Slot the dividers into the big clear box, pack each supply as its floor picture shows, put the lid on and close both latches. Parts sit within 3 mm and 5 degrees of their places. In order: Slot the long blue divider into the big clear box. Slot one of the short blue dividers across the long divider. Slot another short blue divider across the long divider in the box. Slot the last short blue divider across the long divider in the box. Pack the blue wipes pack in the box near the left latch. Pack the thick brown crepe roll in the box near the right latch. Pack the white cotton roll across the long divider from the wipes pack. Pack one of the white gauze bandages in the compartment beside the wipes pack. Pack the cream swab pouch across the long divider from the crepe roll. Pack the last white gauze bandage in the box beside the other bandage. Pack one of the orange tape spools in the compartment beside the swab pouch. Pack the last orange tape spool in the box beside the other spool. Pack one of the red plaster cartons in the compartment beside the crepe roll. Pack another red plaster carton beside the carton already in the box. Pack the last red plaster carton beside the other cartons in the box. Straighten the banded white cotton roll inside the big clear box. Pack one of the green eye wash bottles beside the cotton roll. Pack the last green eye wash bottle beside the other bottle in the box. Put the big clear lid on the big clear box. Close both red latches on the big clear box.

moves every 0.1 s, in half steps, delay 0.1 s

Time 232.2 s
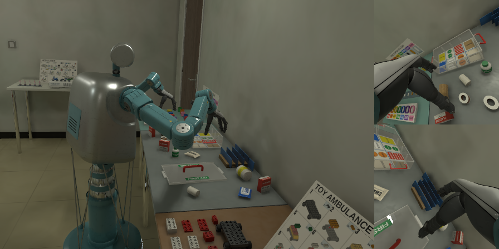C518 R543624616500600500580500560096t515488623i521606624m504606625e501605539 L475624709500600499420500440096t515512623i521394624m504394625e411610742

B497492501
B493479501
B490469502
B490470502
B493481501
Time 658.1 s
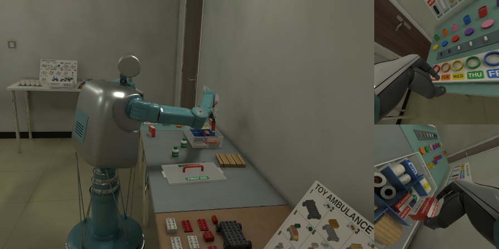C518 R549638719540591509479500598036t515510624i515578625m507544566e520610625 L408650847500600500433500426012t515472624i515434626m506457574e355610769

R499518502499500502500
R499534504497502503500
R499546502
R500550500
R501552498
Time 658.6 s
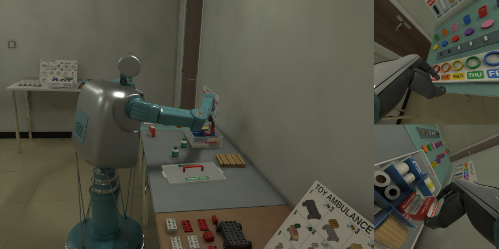C518 R549647720539592507480501598036t515510624i515579625m507544566e519614626 L408650847500600500433500426012t515472624i515434626m506457574e355610769

R500550500
R500544500
R500538500
R498530499
R498522499
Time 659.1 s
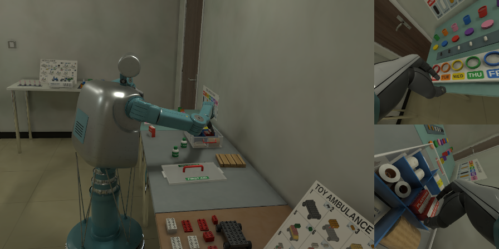C518 R549658720539592507480501598036t515510624i515579625m507544566e517620625 L408650847500600500433500426012t515472624i515434626m506457574e355610769

R500512500
hold
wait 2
R500498500
R500496500
R498496499
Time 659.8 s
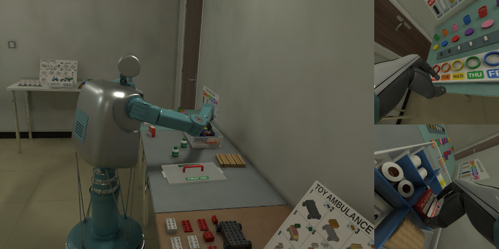C518 R549660720539592507480501598036t515510624i515579625m507544566e517621625 L408650847500600500433500426012t515472624i515434626m506457574e355610769

R496498499
R496502499
R498504499
R500504500
hold
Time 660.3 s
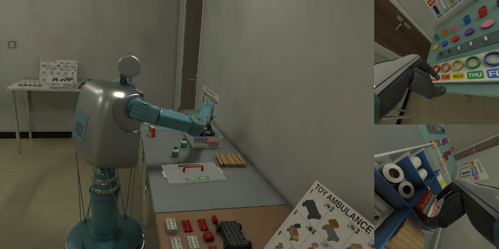C518 R548660719539592507480501598036t515510624i515579625m507544566e517621624 L408650847500600500433500426012t515472624i515434626m506457574e355610769

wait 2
Rt500503500i500498500
Rt500499500i500499500
Ri500501500
Rt500498500i500502500
Rt500498500i500503500
Rt500497500i500503500
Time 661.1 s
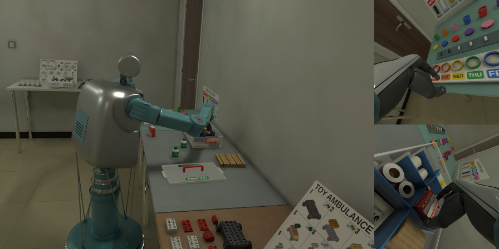C518 R548660719539592507480501598039t515508624i515580625m507544566e517621624 L408650847500600500433500426012t515472624i515434626m506457574e355610769

Rt500497500i500504500
Rt500499500i500504500m500500504
Rt500501500m500500506
hold
R500494500m500500504
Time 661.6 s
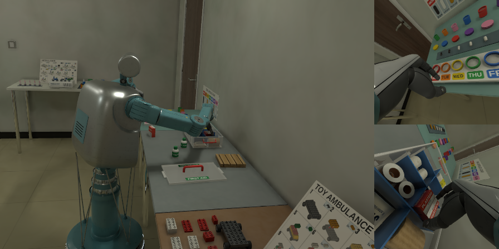C518 R548660719539592507480501598043t515506624i515586625m507544572e517621624 L408650847500600500433500426012t515472624i515434626m506457574e355610769

R500486500
R500474500
R500462500
R500460500e506474500
R500466500
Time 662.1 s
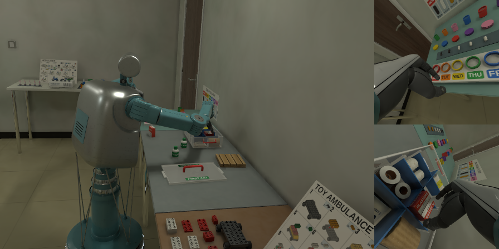C518 R548653720539592507480501598043t515507624i515586625m507544574e518617625 L408650847500600500433500426012t515472624i515434626m506457574e355610769

R500478500
hold
hold
hold
R501516498503500499500
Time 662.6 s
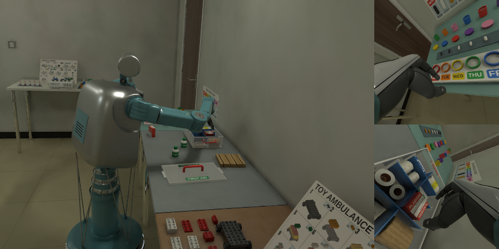C518 R548650719539592507480501598043t515507624i515586625m507544574e519615625 L408650847500600500433500426012t515472624i515434626m506457574e355610769

R501532496503498497500
R501538496
R501534498
R500528500
R500522500
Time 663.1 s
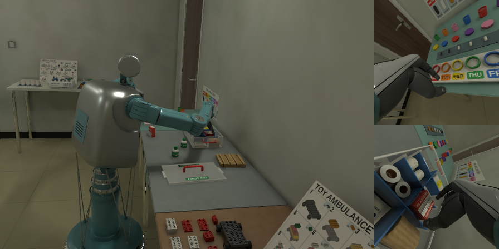C518 R548658719540591509479500598043t515507624i515586625m507544574e518620623 L408650847500600500433500426012t515472624i515434626m506457574e355610769

hold
hold
R500500500
hold
Rt500503500i500496500
Rt500505500i500494500
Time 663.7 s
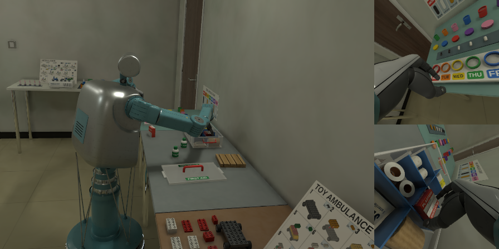C518 R548660719540591509479500598042t515507624i515585625m507544574e518621623 L408650847500600500433500426012t515472624i515434626m506457574e355610769

hold
Rt500505500i500495500
Rt500501500i500498500
Rt501505500i501495500m500500498
Rm500500497
Rt500506500i500494500m500500497
Rm500500497
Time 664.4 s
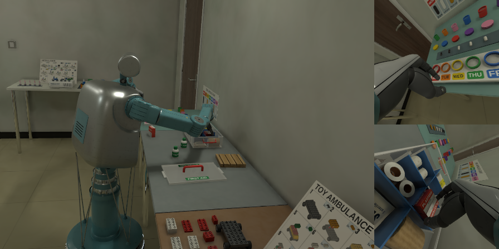C518 R548660719540591509479500598036t515511624i515580625m507544570e518621623 L408650847500600500433500426012t515472624i515434626m506457574e355610769

R500498500m500500497
R500496500m500500497
R502496501
hold
R502502501
R502504501
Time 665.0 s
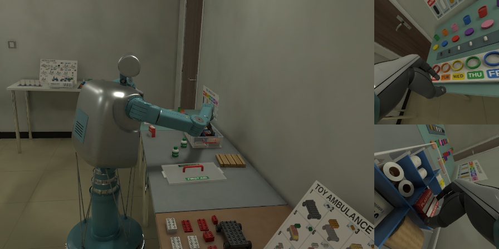C518 R548659719540591509479500598036t515511624i515580625m507544567e518621623 L408650847500600500433500426012t515472624i515434626m506457574e355610769

hold
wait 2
Rt500503500i500497500
Rt501500500i500499500
Rt500499500i500501500
Rt500498500i500502500
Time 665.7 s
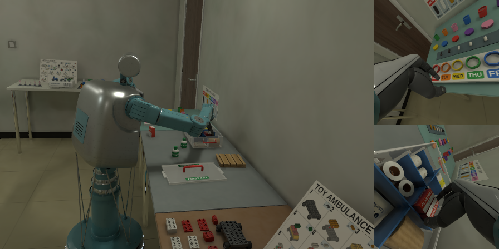C518 R549660719540591509479500598037t515510624i515581625m507544567e518621623 L408650847500600500433500426012t515472624i515434626m506457574e355610769

Rt500498500i500503500
Rt500497500i500503500
Ri500504500m500500501
Rt500499500m500500504
R500490500m500500505
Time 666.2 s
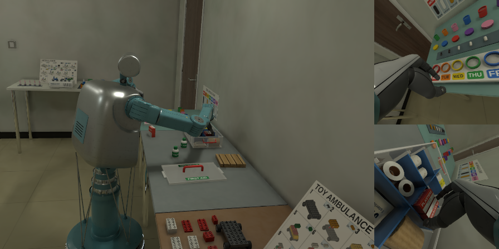C518 R549660719540591509479500598042t515507624i515585626m507544569e518621623 L408650847500600500433500426012t515472624i515434626m506457574e355610769

R500474500m500500505
R500460500
R500454500
R500462500
R500482500
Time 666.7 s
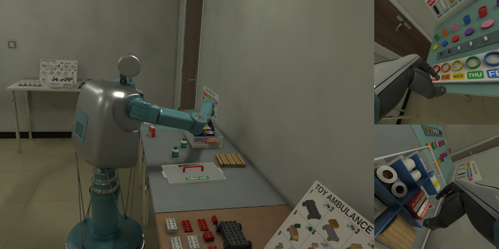C518 R549650719540591509479500598043t515507624i515586626m507544574e519617624 L408650847500600500433500426012t515472624i515434626m506457574e355610769

R500496500
hold
hold
R476500503499498502500t500496500i500504500m500500501
R449500506499496504500
R423500510499494504500
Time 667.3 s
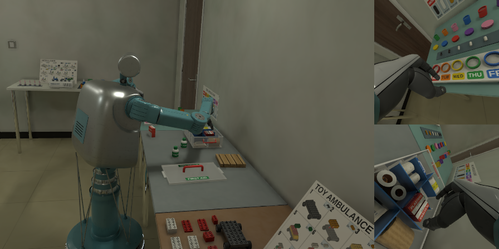C518 R542650720538592509477500597047t515504624i515589626m507544574e519617623 L408650847500600500433500426012t515472624i515434626m506457574e355610769

R406498511498492506500e499504502
R397500512498492506500e497502508
R397500512496492507500
R396500514497492508500
R394500513497490508500
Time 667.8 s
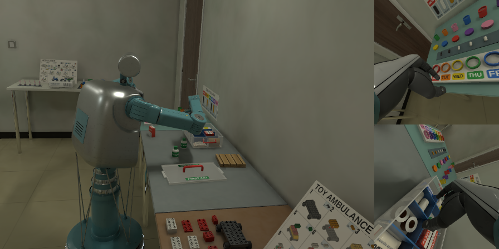C518 R517650723534594510471501596048t515503624i515590626m507544574e517619626 L408650847500600500433500426012t515472624i515434626m506457574e355610769

R395500511498490506500
R397498512498492506500
R396500514497492508500
R394500513497490508500
R394498513497490508500
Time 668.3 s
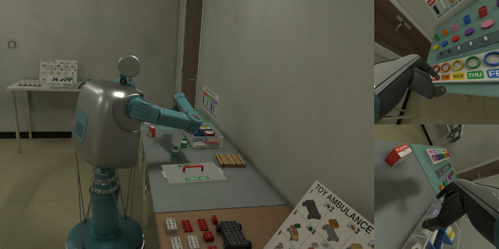C518 R489650726527596510463500593048t515503624i515590626m507544575e512621635 L408650847500600500433500426012t515472624i515434626m506457574e355610769

R397498512498492506500
R397500512498492506500
R397500512497490508500
R399500513497490508500e467494548
R405500513498492506500e475472544
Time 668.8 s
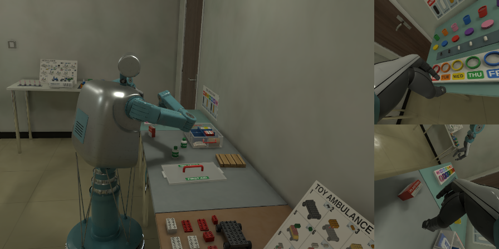C518 R458650729520597510455500589048t515503624i515590626m507544575e504622647 L408650847500600500433500426012t515472624i515434626m506457574e355610769

R427498509499494504500e484460535
R450498504499496504500e490464524
R476500503e496480511
R493500502
R500500500
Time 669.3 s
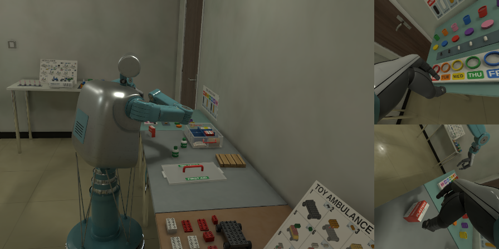C518 R449649730518598510453500588048t515503624i515590626m507544575e501615653 L408650847500600500433500426012t515472624i515434626m506457574e355610769

hold
R500504500
R502518501500498500500e503496497
R503536499e508492494
R503542499e508488494
R500540500e505490497
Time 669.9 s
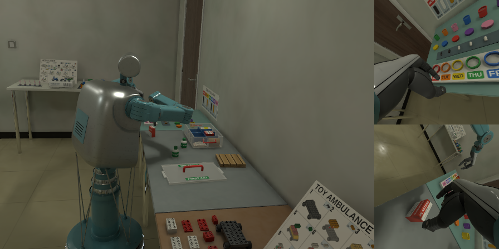C518 R449657730518598510452500588048t515503624i515590626m507544575e502614652 L408650847500600500433500426012t515472624i515434626m506457574e355610769

R502530501e503496499
R501524498
R500514500
hold
hold
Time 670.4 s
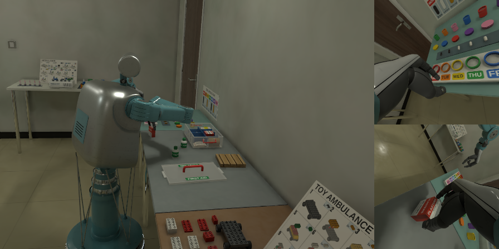C518 R449661730518598510452500588048t515503624i515590626m507544575e502614652 L408650847500600500433500426012t515472624i515434626m506457574e355610769

hold
Rt500502500i500498500
Rt500508500i500493500
Rt500512500i500489500
Rt500511500i500490500
Rt501503500i501497500m500500499
Rt501503500i501496500m500500497
R501496498t500504500i501495500
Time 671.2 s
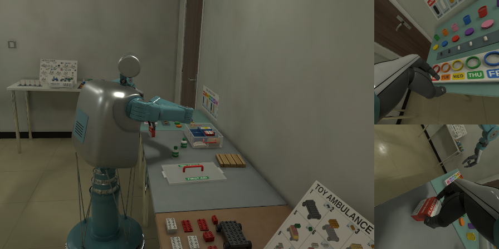C518 R449661730518598510452500588036t515512625i515582626m507544573e502614652 L408650847500600500433500426012t515472624i515434626m506457574e355610769

R503482499t500505500m500500497
R508466496m500500497
R529450482500504500500t500506499m500500497
R553444467500506500500m500500497
R572448456500506500500
